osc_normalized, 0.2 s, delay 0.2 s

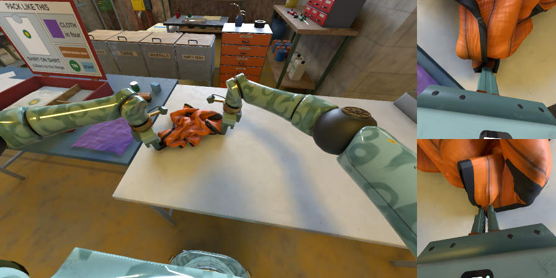R 618 4 17, 1 15 -99, 100 -1 1, 7. L 493 266 16, 6 -6 -100, -76 -65 -1, 0. Base. Head 8 50. Camera 186 11 467, 64 9 -77, 14 -99 0

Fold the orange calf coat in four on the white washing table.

[0.000, 0.000, 0.000, 0.000, 0.000, 0.000, 0.88, -0.001, -0.001, 0.066, 0.000, 0.000, 0.000, 0.38, 0.000, 0.000, 0.000, 0.000, 0.000]
